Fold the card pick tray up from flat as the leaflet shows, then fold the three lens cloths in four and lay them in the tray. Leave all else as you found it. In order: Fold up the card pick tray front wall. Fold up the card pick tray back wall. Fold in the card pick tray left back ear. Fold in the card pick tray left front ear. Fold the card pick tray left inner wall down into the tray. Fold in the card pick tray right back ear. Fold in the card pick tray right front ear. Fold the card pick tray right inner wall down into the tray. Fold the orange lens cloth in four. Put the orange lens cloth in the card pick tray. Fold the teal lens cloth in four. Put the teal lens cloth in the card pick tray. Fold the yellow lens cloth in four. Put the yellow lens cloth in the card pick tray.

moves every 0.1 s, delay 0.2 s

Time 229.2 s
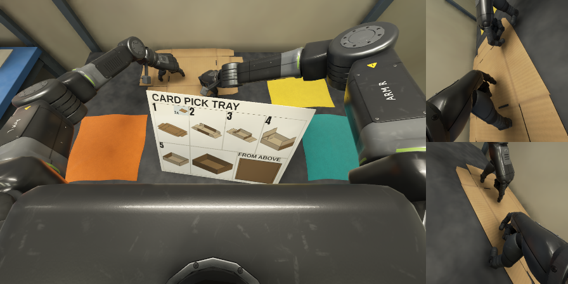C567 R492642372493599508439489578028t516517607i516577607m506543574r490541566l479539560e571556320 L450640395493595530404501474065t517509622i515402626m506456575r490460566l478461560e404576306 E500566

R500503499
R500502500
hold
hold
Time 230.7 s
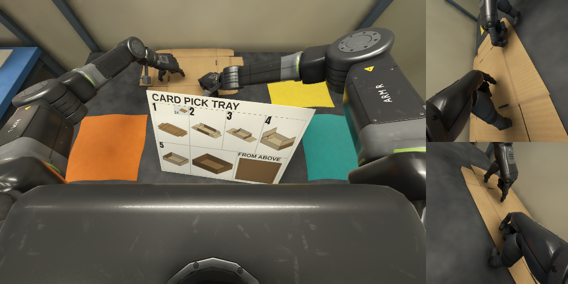C567 R492644372492599509436488576028t516517607i516577607m506543574r490541566l479539560e572558320 L450640395493595530404501473065t517509622i515402626m506456575r490460566l478461560e404576306 E500566

R501500502
R501500503
R501501503
R501501502
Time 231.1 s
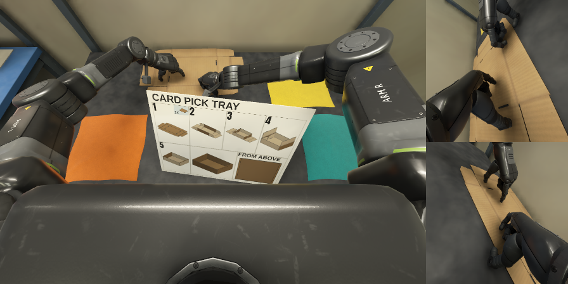C567 R492644373492599509436488576029t516516607i516577607m506543574r490541566l479539560e571558320 L450640395493595530404501473065t517509622i515402626m506456575r490460566l478461560e404576306 E500566

R501501502
R501500503
R501500503
R501500503t499501500
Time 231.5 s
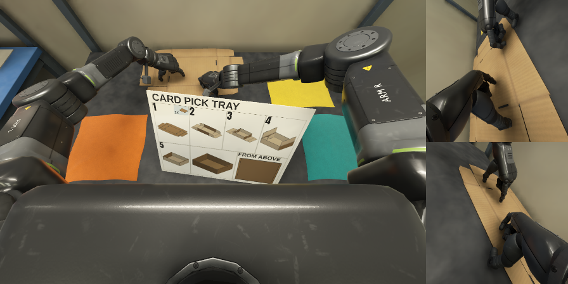C567 R492644374492599509436488576029t516516607i516577607m506543574r490541566l479539560e571557320 L450640395493595530404501473065t517509622i515402626m506456575r490460566l478461560e404576306 E500566

R501500503
R501500504
R500500504
R500500504t498502499
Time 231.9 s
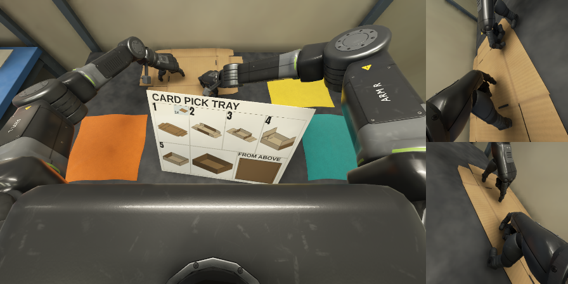C567 R492644375492599509436488576030t517515607i516577607m506543574r490541566l479539560e570557320 L450640395493595530404501473065t517509622i515403626m506456575r490460566l478461560e404576306 E500566

R500500503
R500499503
Rt497503499
Li504505501
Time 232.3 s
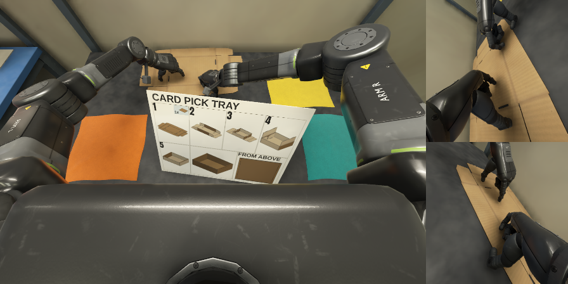C567 R492644376492599509436488576030t517515607i516577607m506543574r490541566l479539560e569557320 L450640395492595530404501473064t517509622i515403626m506456575r490460566l478461560e404576307 E500566

hold
Li504505502
Rt497504499
Rt496504498
hold
Li503504500
R500499500500500500500t496504498 Li503503500
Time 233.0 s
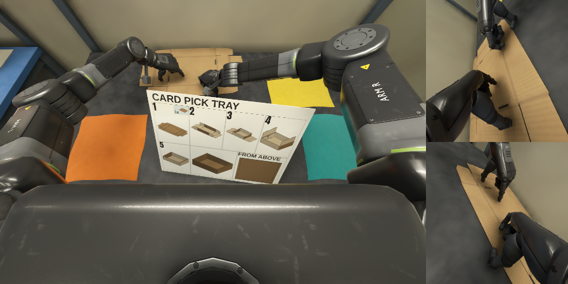C567 R492644376492599509436488576030t517515607i516577607m506543574r490541566l479539560e569557321 L450640395493595530404501473064t517509622i516404626m506456575r490460566l478461560e404576307 E500566

R500499501 Li503502500
R500498504t497504498 Li503502501
R501497505 Li503503501
hold
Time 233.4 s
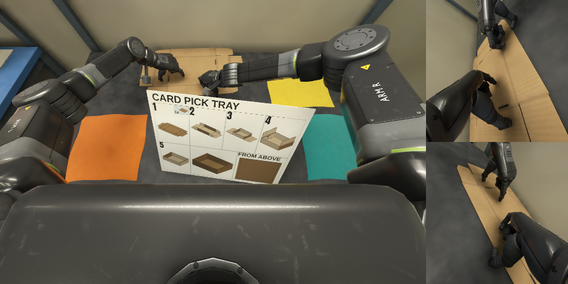C567 R492644375492599508437489576028t515517607i516577607m506543574r490541566l479539560e569557320 L450640395493595530404501473064t517509622i516403626m506456575r490460566l478461560e404576306 E500566

R501496505
hold
R500495504 Li503504501
R500494504
R500493504
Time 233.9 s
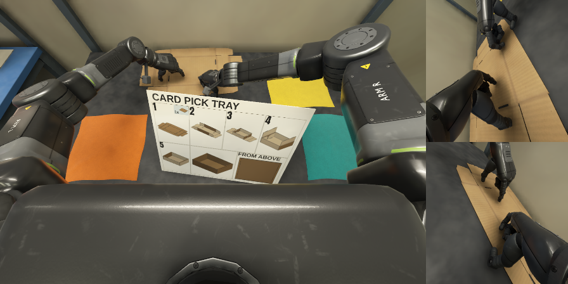C567 R492644376492599508437488576029t516516607i516577607m506543574r490541566l479539560e569556321 L450640395493595530404501473064t517509622i516403626m506456575r490460566l478461560e404576307 E500566

R500493505
R500494505 Li503505501
R500494505501499500500t496504497
R500494504
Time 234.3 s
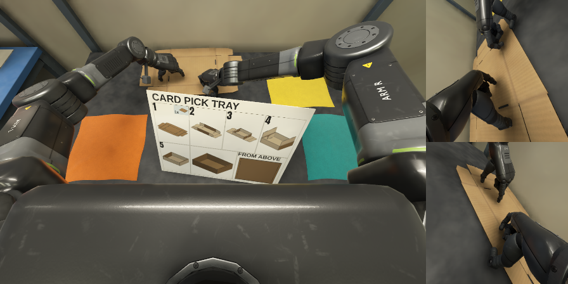C567 R492642376492599508437488576029t516516607i516577607m506543574r490541566l479539560e569555321 L450640395493595530404501473064t517509622i516403626m506456575r490460566l478461560e404576306 E500566

hold
Rt496504496
hold
hold
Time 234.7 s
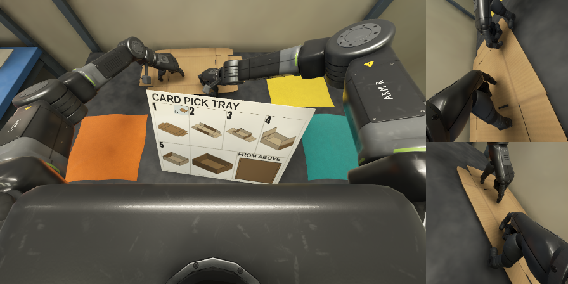C567 R492642376492599509436488576029t516516608i516577607m506543574r490541566l479539560e569555321 L450640395493595530404501473064t517509622i516404626m506456575r490460566l478461560e404576307 E500566

hold
R500495505
R500493505
R500491505
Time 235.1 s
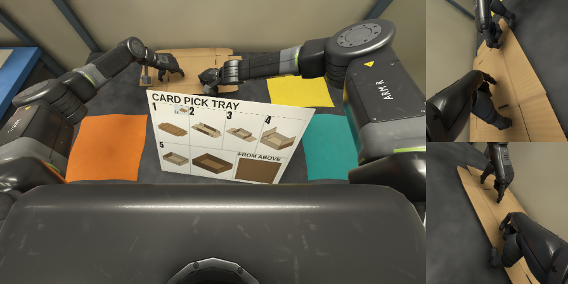C567 R492642376492599509436488576029t516517607i516577607m506543574r490541566l479539560e569555321 L450640395493595530404501473064t517509622i516404626m506456575r490460566l478461560e404576307 E500566

R501491505
R501491506
R500491506
R500491506
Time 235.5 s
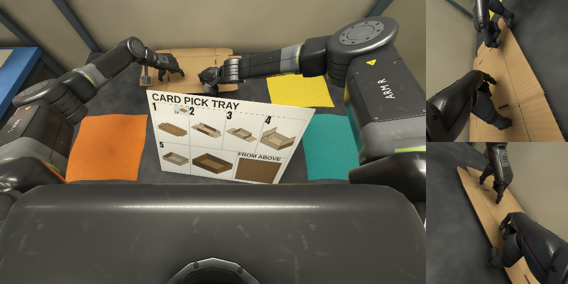C567 R492640376492599509436488576028t516517607i516577607m506543574r490541566l479539560e570554321 L450640395493595530404501473064t517509622i516404626m506456575r490460566l478461560e404576306 E500566

R500491506t495503496
R500491506
R500491506
R500491506
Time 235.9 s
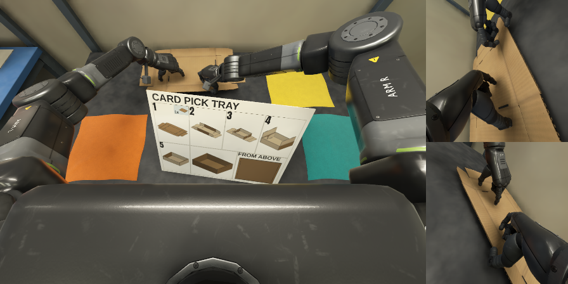C567 R492638377492599509436488576028t516517607i516577607m506543574r490541566l479539560e569552321 L450640395493595530404501473064t517509622i516404626m506456575r490460566l478461560e404576307 E500566

R501492505
R501492506t496501497
R501492506
R501493505t497500498
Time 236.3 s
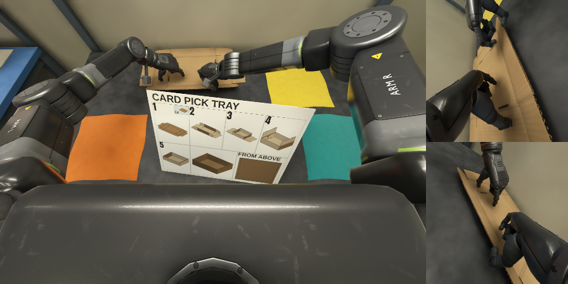C567 R492636378492599509436488576027t515518606i516577607m506543574r490541566l479539560e569550321 L450640395493595530404501473064t517509622i516404626m506456575r490460566l478461560e404576306 E500566

R501495504
Rt497499498
R501497502
hold
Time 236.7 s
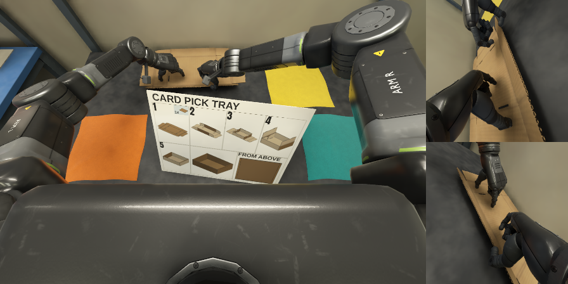C567 R492635378492599509436488576027t515518606i516577607m506543574r490541566l479539560e569548321 L450640395493595530404501473064t517509622i516404626m506456575r490460566l478461560e404576306 E500566

Rt498499498
R501497503
R501495504 Li502505501
R501494506t498499498
R501494506
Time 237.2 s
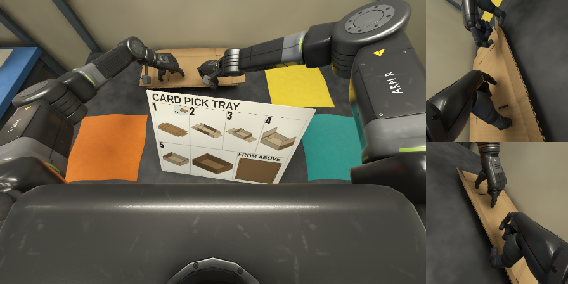C567 R492634379492599509436488576028t516517606i516577607m506543574r490541566l479539560e569548321 L450640395493595530404501473064t518509622i516404626m506456575r490460566l478461560e404576306 E500566

R502494507
R502494507
R502494507t497500498
R502495506
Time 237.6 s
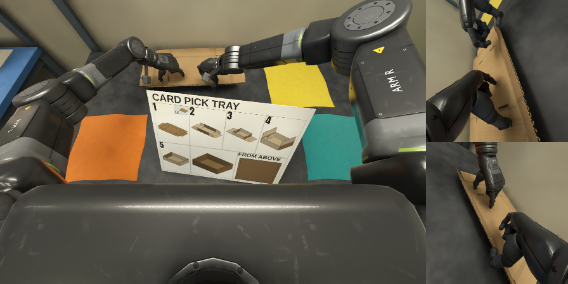C567 R492633380492599509436488576029t516516607i516577607m506543574r490541566l479539560e567547321 L450640395493595530404501473064t517509622i515404626m506456575r490460566l478461560e404576306 E500566

R502495507
R502495507
R502495507t496500498
R502495507
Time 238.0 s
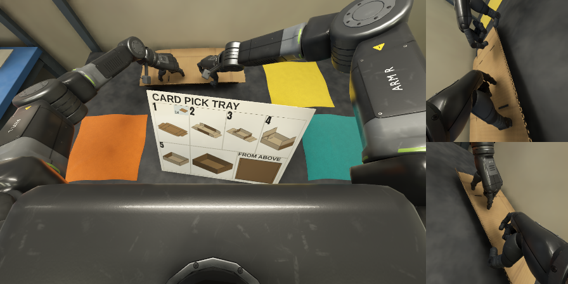C567 R492632382492599509436488576029t517516607i516577607m506543574r490541566l479539560e566545322 L450640395493595530404501473064t517509622i515404626m506456575r490460566l478461560e404576306 E500566

R502495507
R502495506
R502496505
L499505497
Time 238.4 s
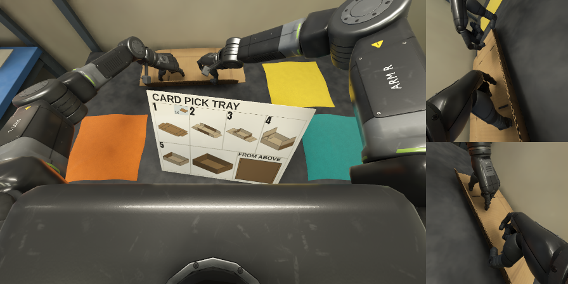C567 R492630384492599509436488576029t516516607i516577607m506543574r490541566l479539560e564543322 L450640395493595530404501473064t517509622i515404626m506456575r490460566l478461560e404576306 E500566

hold
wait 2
Rt497500498
R503498503
R503498505
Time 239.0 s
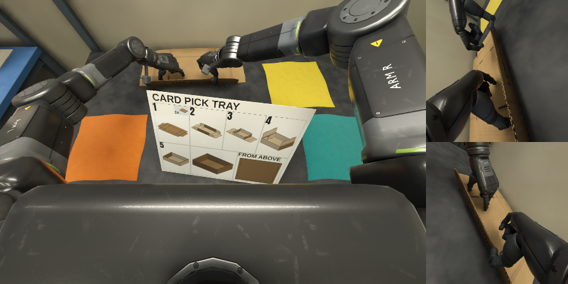C567 R492630385492599509436488576029t516516607i516577607m506543574r490541566l479539560e564543322 L450640395493595530404501473064t517509622i515404626m506456575r490460566l478461560e404576306 E500566

R503498506
R502498506
R502498506
R502498505
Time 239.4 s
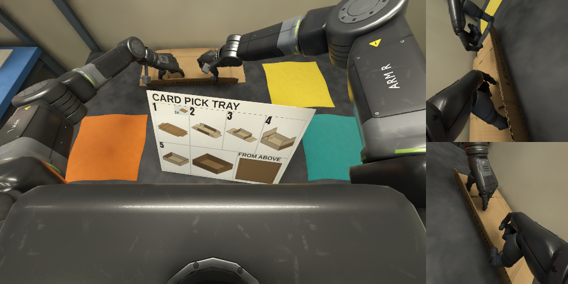C567 R492630386492599509436488576029t516517607i516577607m506543574r490541566l479539560e563543322 L450640395493595530404501473064t517509622i515404626m506456575r490460566l478461560e404576306 E500566

R502499504
hold
hold
hold
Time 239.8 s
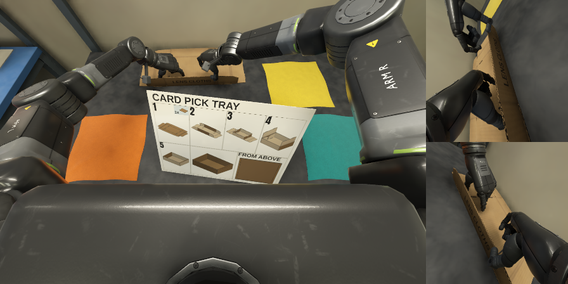C567 R492629388492599509436488576028t516517607i516577607m506543574r490541566l479539560e562543322 L450640395493595530404501473064t517509622i515404626m506456575r490460566l478461560e404576306 E500566

hold
L500497500500500501500
Rt498499499 L499496501499501502500
L496497505500502502500t500501501
L495500509500504502500t498503501
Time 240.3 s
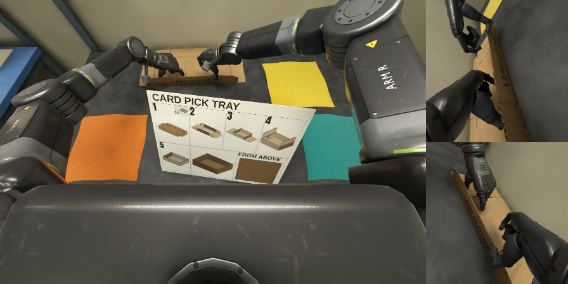C567 R492629388492599509436488576028t515517606i516577607m506543574r490541566l479539560e562543322 L450639395493595530404501473062t518509622i517406626m506456575r490460566l478461560e404576306 E500566

L494501512501505501500t497503501
L494503512501504501500t498502500i500501501
L495506508i499501501
L498508503500501502500
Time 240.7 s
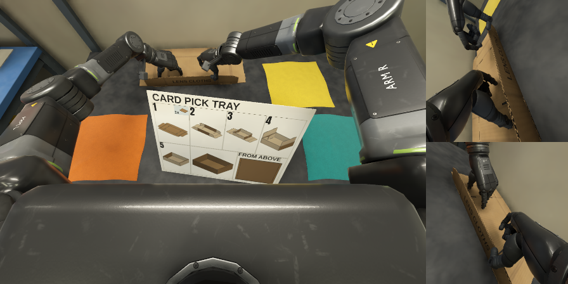C567 R492629388492599509436488576029t515516607i516577607m506543574r490541566l479539560e562543322 L448639399493595531402500479065t516511623i518407626m506456575r490460566l478461560e408576308 E500566

Rt499499499 Li499502500
Li499501500
Li499500500
Li499499500
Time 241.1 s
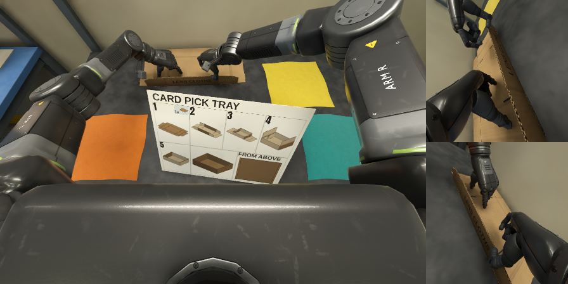C567 R492629388492599509436488576029t516516607i516577607m506543574r490541566l479539560e562544322 L447639400494595532402500481066t516512623i516405627m506456575r490460566l478461560e411576310 E500566

Li500499499
Rt499500498 Li501498499
Li501498499
hold
